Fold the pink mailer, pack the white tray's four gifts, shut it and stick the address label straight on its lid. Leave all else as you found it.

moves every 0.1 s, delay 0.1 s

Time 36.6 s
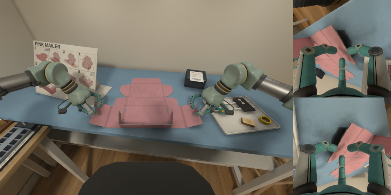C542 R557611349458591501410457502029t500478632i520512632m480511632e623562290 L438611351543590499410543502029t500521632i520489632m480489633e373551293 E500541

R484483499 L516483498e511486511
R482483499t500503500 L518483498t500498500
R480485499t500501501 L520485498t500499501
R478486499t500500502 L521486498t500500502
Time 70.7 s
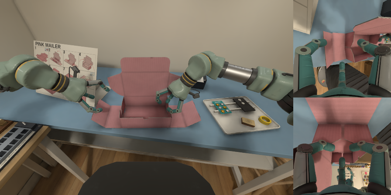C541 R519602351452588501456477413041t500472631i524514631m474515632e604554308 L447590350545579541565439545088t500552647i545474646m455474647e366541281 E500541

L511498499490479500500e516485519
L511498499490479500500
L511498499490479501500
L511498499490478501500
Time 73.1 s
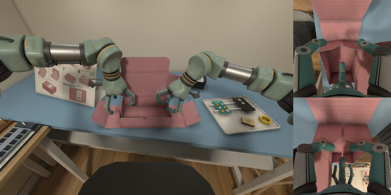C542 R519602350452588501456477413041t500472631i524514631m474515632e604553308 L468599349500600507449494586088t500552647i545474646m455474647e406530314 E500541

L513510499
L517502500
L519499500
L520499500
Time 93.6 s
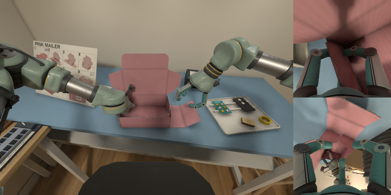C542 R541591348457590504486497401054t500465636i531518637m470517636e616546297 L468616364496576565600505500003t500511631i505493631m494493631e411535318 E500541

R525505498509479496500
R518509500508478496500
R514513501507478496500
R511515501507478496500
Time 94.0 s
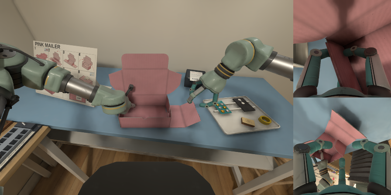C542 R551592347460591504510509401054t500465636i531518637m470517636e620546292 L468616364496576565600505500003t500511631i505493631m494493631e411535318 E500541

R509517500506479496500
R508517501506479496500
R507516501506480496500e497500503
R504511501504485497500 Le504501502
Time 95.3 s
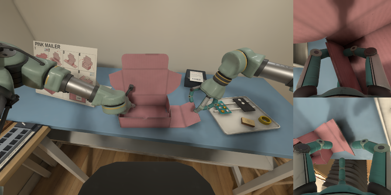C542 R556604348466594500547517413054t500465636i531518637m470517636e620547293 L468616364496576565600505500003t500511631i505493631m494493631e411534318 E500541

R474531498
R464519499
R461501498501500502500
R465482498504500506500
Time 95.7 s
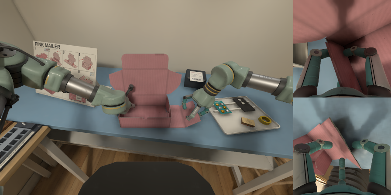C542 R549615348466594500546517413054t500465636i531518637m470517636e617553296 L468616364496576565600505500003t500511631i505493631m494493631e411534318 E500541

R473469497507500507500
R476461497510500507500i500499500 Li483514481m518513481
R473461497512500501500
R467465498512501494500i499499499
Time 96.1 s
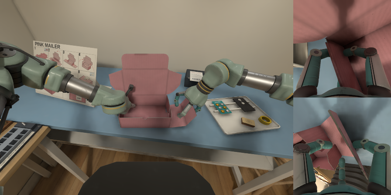C542 R538608347460591506545526414055t500465636i532519637m470517636e615552298 L468616364496576565600505500003t500511631i505493631m494493631e411534318 E500541

R460472499511502487500i498499499
R455480499508503482500i498498499
R455488499507504480500
R459494499505504480500
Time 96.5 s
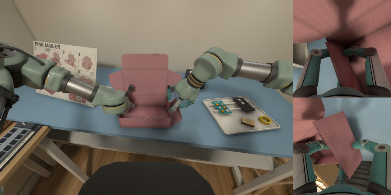C542 R527598348470594519546531417055t500465636i531519636m470517636e607543305 L468616364496576565600505500003t500511631i505493631m494493631e411534318 E500541

R480493500504503488500
R512483500502500499500
R543475500502498510500
R561472500503495517500 L501501499503501501500
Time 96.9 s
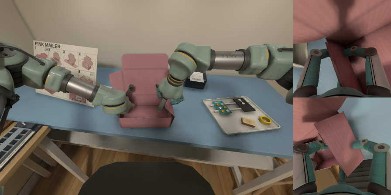C542 R519595348486596524548527417054t500465636i531517636m470517636e594535311 L469616364496576565600505500003t500511631i505493631m494493631e412534317 E500541

R563476501505493518500i500500501
R557482502507490516500i500501501
R545489502509486511500
R533495502511483507500t500500501
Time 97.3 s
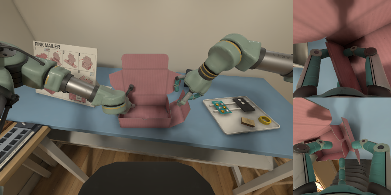C542 R538587348467590527548541422054t500465636i530517637m470517636e616540295 L468616364496576565600505500003t500511631i505493631m494493631e411534318 E500541

R522501501512481503500
R516504500512480501500
R512505500513480500500
R511505500513480500500
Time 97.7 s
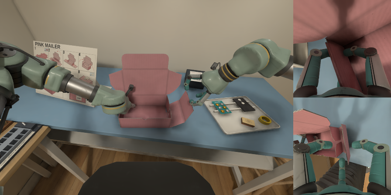C542 R547586349455584530560553440054t500465637i530518637m470517636e626546285 L468616364496576565600505500003t500511631i505493631m494493631e411534318 E500541

R509506500513480500500
R509506500513481499500
R509507500513481499500
R509506500513481499500
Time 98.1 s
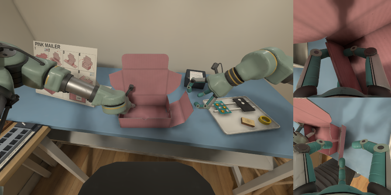C542 R551588349448580531571560463054t500465637i530518637m470517636e629550281 L468616364496576565600505500003t500511631i505493631m494493631e411534318 E500541

R509507500513480499500
R509507500513480499500
R508509500513480499500
R508511500513480500500
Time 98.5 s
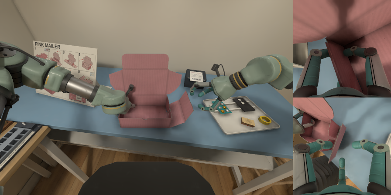C542 R554591350443576530577563490054t500465637i530518637m470517636e631553277 L468616364496576565600505500003t500511631i505493631m494493631e411534318 E500541

R506519500512481502500e504511494
R502530500510483505500
R499532499507488505500
R498523499504493504500
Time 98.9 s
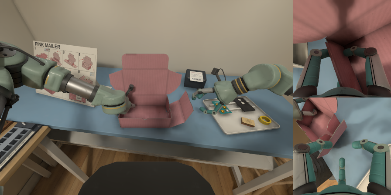C542 R556597350435571527576564516054t500465637i530518637m470517636e633556275 L468616364496576565600505500003t500511631i505493631m494493631e411534318 E500541

hold
hold
hold
hold
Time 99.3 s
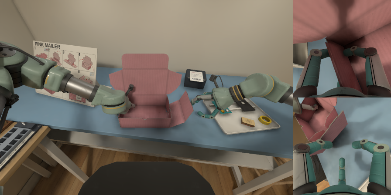C542 R556603350431567525572565523054t500465637i530518637m470517636e633560274 L468616364496576565600505500003t500511631i505493631m494493631e411534318 E500541

R485500499 L499504499
R471502498500500501500 L499506499
R458503498 L499508499
R455502498 L499510499
R455500499500500501500
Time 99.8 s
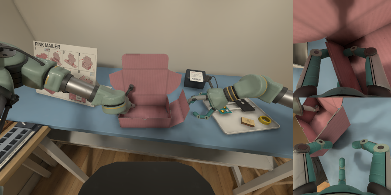C541 R549603350430567525572566523054t500465637i530518637m470517636e631561278 L468616364497576565600505500003t500511631i505493631m494493631e411534318 E500541

R456498499
R456495500500501499500
R457493500500501496500
R464493500501503491500t500499500
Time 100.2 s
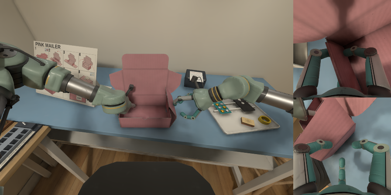C541 R534603350430567525571567522054t500465637i530518637m470517636e626561286 L469616365497576565600505500003t500511631i506493631m494493631e411535318 E500541

R472493500501505485500e476474529 Le505509504
R483496500502507481500e475470527
R489497501502508479500t500499500e475466525 L499510499
R494500501503509479500e474470523
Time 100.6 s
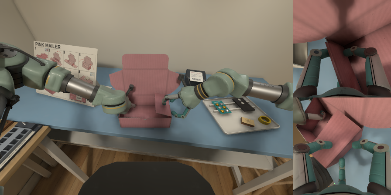C541 R524602350441575529581556519054t500465637i530518637m470517636e618554296 L469616364497576565600505500003t500511631i505493631m494493631e411535318 E500541

R496500501503509479500
R497501502503509479500
R497501503503509479500
R498503505503509479500
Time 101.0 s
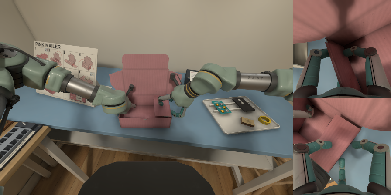C541 R524602351464586536593535512055t500464636i530518637m470517636e609545303 L469616365497576565600505500003t500511631i506493631m494493631e411535318 E500541

R498504506505509480500
R499508509508509482500
R499511511512508484500
R499515513516506488500
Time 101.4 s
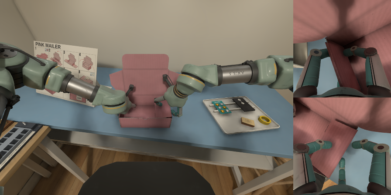C541 R524604353488589543599512503055t500464636i530518637m470517636e597536311 L469616365497576565600505500003t500511631i506493631m494493631e412535318 E500541

R499516514517504492500t500501501
R499512510513502496500
hold
hold
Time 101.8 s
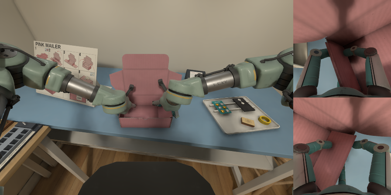C541 R524609358501581558600500498054t500464637i530518637m470517636e589536315 L469616364497576565600505500003t500511631i506493631m494493631e412535318 E500541

hold
R500500500t500501499
hold
hold
R500500500
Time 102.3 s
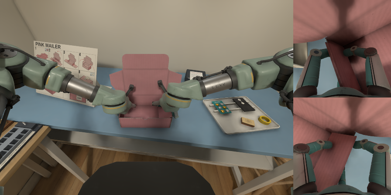C541 R524609358501580560600500498054t500465637i530518637m470517636e588537315 L469616364497576565600505500003t500511631i506493631m494493631e412535318 E500541

R501500500
hold
R501500500
hold
hold
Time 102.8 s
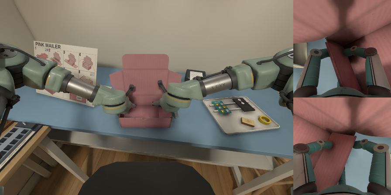C541 R524609358501580560600500498054t500465637i530518637m470517636e588537315 L469616364497576565600505500003t500511631i506493631m494493631e412535318 E500541

R500501502501500500500i493496496m507496497
R501503504502500500500t500500501i490494495m511494496
R501505506503500500500t500500501
R501505506503500500500t500502498i501500498m499500498
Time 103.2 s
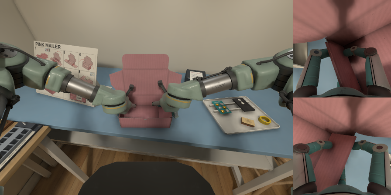C541 R524610359501580561600500498046t500465637i525515634m475514634e589537315 L469616364497576565600505500003t500511631i506493631m494493631e412535318 E500541

R501505506503500500500t500512491i495497495m505497495
R500504506503500500500t500519488i486492490m514492490
R501505506503500500500t500517490i483490488m517490488
R500505506504500500500t500510496i489493493m511492493
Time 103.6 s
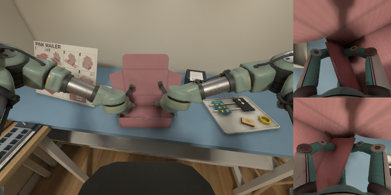C541 R525612361501578563600500498029t500474630i518511628m482511629e588539316 L469616364497576565600505500003t500511631i506493631m494493631e412535318 E500541

R499504506t500510497i491491495m509491495
R498504506503500500500t500509499i494493499m506492499
R498503505t500506500i497495502m503494501
R497502504t500503502i500496504m501496503
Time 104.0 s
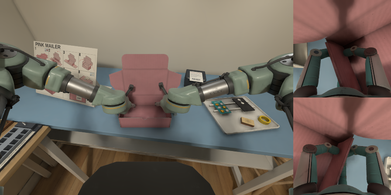C541 R526613363501575566600500497007t500485627i507507624m493507624e588541316 L468616365496576565600505500004t500511631i506493631m494493631e411535318 E500541

Rt500501503i501497504m499497503
Rt500500503i502498503
Rt500499503i503498503m497498502
Rt500499502i504499503m497498502
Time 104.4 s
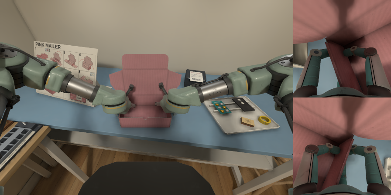C541 R526614364501575566600500497006t500487630i507507628m493507629e588542316 L469616365496576565600505500004t500511631i506493631m494493631e411535319 E500541

hold
R498500502t500503498i499496498m501495498
R498501503t500506496i494493494m505492495
R498502504501499500500i493493493m506492494
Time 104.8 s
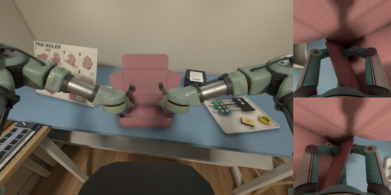C541 R526614364502575566600500497009t500486631i509507630m491507630e588542316 L469616365496576565600505500004t500511631i505493631m494493631e411535318 E500541

R497502504t500506497i492493494m507492494
R497502503t500506498i493493495m507492495
R497503503
hold
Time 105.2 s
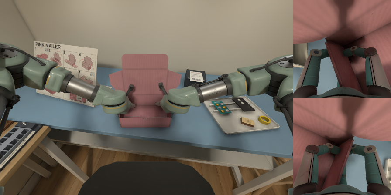C541 R526614365501574567600500498005t500487630i508506629m493506629e588542317 L468616365496576565600505500004t500511631i505493631m494493631e411535319 E500541

R498504502
Rm507494495
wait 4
R498505501
R498506501t500503499i495494496m504495497
R498507501t500502500i497495497m503496498
R498508501t500501501i497495498m502497499
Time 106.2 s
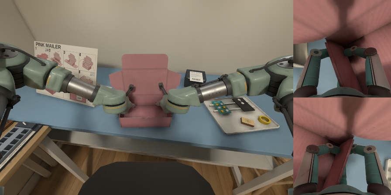C541 R526614365501574567600501498005t500488630i508506629m493506629e588543317 L469616365496576565600505501004t500511631i505493631m494493631e412535319 E500541

R498509501i498496499
R498509501m500497500
hold
Rt500501500i499496498
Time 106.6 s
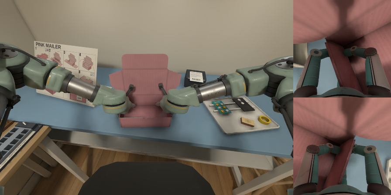C541 R526615365501575567600500497006t500487631i508507630m493507630e588543317 L469616365496576565600505501004t500511631i505493631m494493631e412535319 E500541

Rm500497499
Rt500500501i499496499
Rm499498500
hold
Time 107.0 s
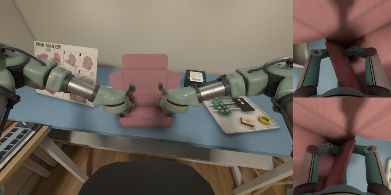C541 R526616365502575566600500497006t500487632i509507630m494507630e588543317 L469616365496576565600505501004t500511631i505493631m494493631e412535319 E500541

Rt500500499
R499507501
R499509501
R499510501
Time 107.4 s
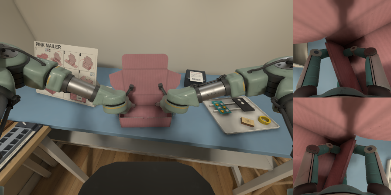C541 R526616365502575566600500497007t500487631i509507630m494507629e588543317 L469616365496576565600505501004t500511631i505493631m494493631e412535319 E500541

R499511501t500501499i499497500m499497500
R499512501
R499513501
R499513501
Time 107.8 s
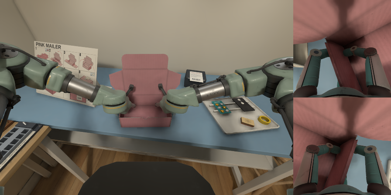C541 R526616365502576565600500497007t500487631i509507631m494508629e588544317 L469616365496576565600505501004t500511631i505493631m494493631e412535319 E500541

hold
hold
hold
R500509501i499497499m498498501 L500507499503501500500t500490494i489509490m511509490
R500505500t500497501i503499500m494500502 L500505499503501499500t500498499i498502499m502502499
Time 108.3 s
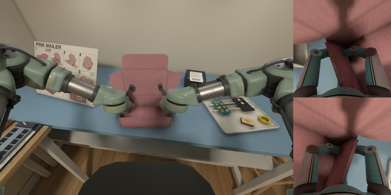C541 R525617366501576565600500497007t500487631i509508631m494508629e588544318 L469616365496576565600505501004t500511631i505493631m494493631e412535319 E500541

R500502500t500492502i508502501m489503503 L500502499503501498500t500501500i501500500m499500500
R500499500t500491502i510504502m487504503 L500499500503501498500t500503500i502499500m498499500
R500496499504499500500t500493501i510504501m488503502 L499496500503501498500t500504500i503499500m497499500
R500494498503499500500m488503502 L499493500503501498500t500507500i507497500m493497500
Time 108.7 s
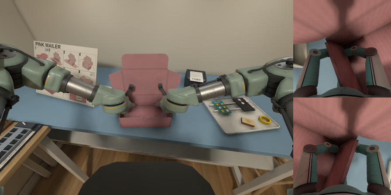C541 R525616365501576565600500498019t500480632i515510632m489510630e588543316 L469616364497576565600503501007t500513632i507492631m493492632e411535318 E500541

R500493497i502501500m489502503 L499491499503501497500t500511501i513496501m488496501
R501492497502499500500m491502503 L500490498t500511500i512497501m489497500
R501493497m493501502 L500492498t500509501i507499501m494499501
R500495498501499500500m496501501 Lt500505500
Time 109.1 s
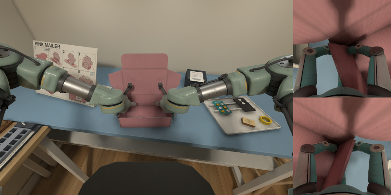C542 R525614364501575566600500499032t500477633i521512633m478512633e589542315 L469614364499575566600501500028t500524633i518488632m483488632e409534316 E500541

R500497499m503500500 Lt500504501i496503498m504503498
Rm505499499 Lt500494497i487508492m513508492
Rm505499499 Lt500485493i480512485m520512485
Rt500501499 Lt500484492i483510486m517510486
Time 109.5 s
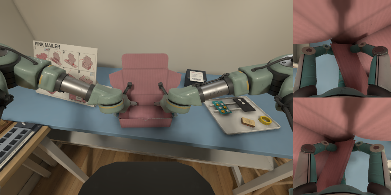C542 R525613364500574567600500500033t500476633i520512633m477512633e589541315 L469613364500574567600500500027t500529633i515491630m485491630e409534316 E500541

Lt500489494i489507495m511507495
Rt500502499i497497498m504498498 Lt500498501i494503501m506502501
Rt500504498i494495496m507496496 Lt500500502i495502502m504501502
R500500500501500499500t500507497i490493494m510493494 L501500500501500500500t500499500i494502498m506503498
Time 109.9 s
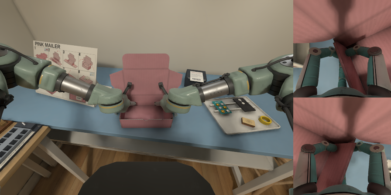C542 R525613364500574567600500500030t500477632i520512632m480512633e589541315 L469613364499574567600501500005t500517628i507497626m494497627e409534316 E500541

R500501500502499498500t500508496i489493494m510493494 L501502500502500501500t500495499i491504496m509504496
R500502500502499497500t500507497i491493495m508494496 L502503501502500502500t500494498i491505495m509505495
R499502500502499497500t500506498i493494496 L502503501502500503500i490505495m510505495
R498502500502500497500i494494497m505495498 L501503501502500503500t500495498m510506493
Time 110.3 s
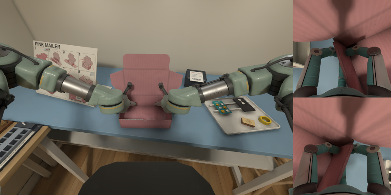C542 R526614364501573568600498500013t500485629i511509629m488508628e589542315 L469613364499573568600501500004t500516629i506497629m494497630e409534317 E500541

R498502500502500497500t500504499i494493497m505494498 L501504501502500503500t500495498i489506493
Rt500504499m505494498
Rt500505499i495493497m505494497
Ri495492497m505493497 Lt500495499
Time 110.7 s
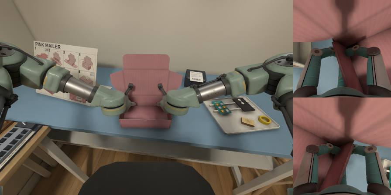C541 R526614365504572569600495499007t500488629i508508629m491507629e587541317 L469613365497572570600504500003t500515629i506496630m494496630e411534318 E500541

R497502500501499500500t500506498
Ri494491496m506492496 Lm511507492
Rt500507497 Lt500494497
Ri494490494m506491495 Li489507492
hold
